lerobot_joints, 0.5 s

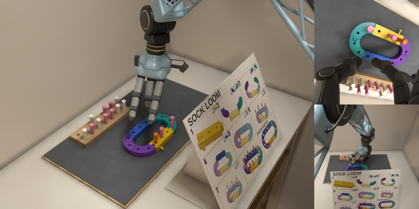R joints 25 54 1 80 6 50 -138, 773 -293 105, -3 11 -99, -33 94 11, 20, tips 0 -23 176, 30 121 161, 0 21 178, -30 117 163. Torso joints 554. Base. Camera 205 522 823, 45 -67 -59, -82 -57 2
{"j1.pos": 24.6, "j2.pos": 54.2, "j3.pos": 0.7, "j4.pos": 80.1, "j5.pos": 5.9, "j6.pos": 50.1, "j7.pos": -137.6, "grip.pos": 13, "thumb_x.pos": 0.0, "thumb_y.pos": -22.6, "thumb_z.pos": 175.8, "index_x.pos": 30.3, "index_y.pos": 120.7, "index_z.pos": 160.6, "middle_x.pos": 0.0, "middle_y.pos": 20.7, "middle_z.pos": 178.0, "ring_x.pos": -30.3, "ring_y.pos": 117.2, "ring_z.pos": 163.3, "t1.pos": 554.0, "forward.pos": 0.0, "left.pos": 0.0, "turn_left.pos": 0.0}

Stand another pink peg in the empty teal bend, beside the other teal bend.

{"j1.pos": 20.4, "j2.pos": 67.9, "j3.pos": 3.9, "j4.pos": 51.0, "j5.pos": 0.1, "j6.pos": 67.3, "j7.pos": -148.6, "grip.pos": 13, "thumb_x.pos": 0.0, "thumb_y.pos": -22.6, "thumb_z.pos": 175.7, "index_x.pos": 30.3, "index_y.pos": 122.6, "index_z.pos": 158.4, "middle_x.pos": 0.0, "middle_y.pos": 20.9, "middle_z.pos": 177.9, "ring_x.pos": -30.3, "ring_y.pos": 125.0, "ring_z.pos": 156.5, "t1.pos": 554.3, "forward.pos": 0.0, "left.pos": 0.0, "turn_left.pos": 0.0}
